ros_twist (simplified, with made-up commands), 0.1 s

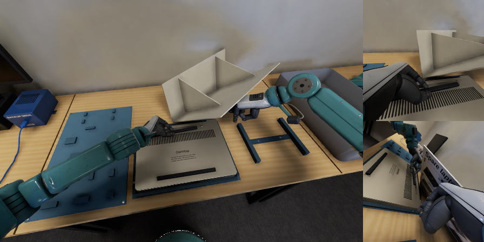R 550 -188 97, 4 13 -99, 31 94 14, 0, tips 21 44 80, 17 48 124, 6 44 75. L 514 58 55, 20 -67 -72, -94 -33 5, 1, tips 14 -35 124, 17 -57 125, 7 -45 62. Base. Camera 179 3 529, 63 3 -77, 4 -100 0

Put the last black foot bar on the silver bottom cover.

right_twist: {linear: {x: 0.000, y: 0.000, z: 0.000}, angular: {x: 0.00, y: 0.00, z: 0.00}}
right_gripper: {position: 0.000}
right_thumb: {thumb_x: 0.000, thumb_y: 0.000, thumb_z: 0.000}
right_index: {index_x: 0.000, index_y: 0.000, index_z: 0.000}
right_middle: {middle_x: 0.000, middle_y: 0.000, middle_z: 0.000}
left_twist: {linear: {x: 0.093, y: -0.065, z: -0.016}, angular: {x: 0.00, y: 0.00, z: 0.00}}
left_gripper: {position: 0.000}
left_thumb: {thumb_x: 0.000, thumb_y: 0.000, thumb_z: 0.000}
left_index: {index_x: 0.000, index_y: 0.000, index_z: 0.000}
left_middle: {middle_x: 0.000, middle_y: 0.000, middle_z: 0.000}
cmd_vel: {linear: {x: 0.000, y: 0.000}, angular: {z: 0.00}}
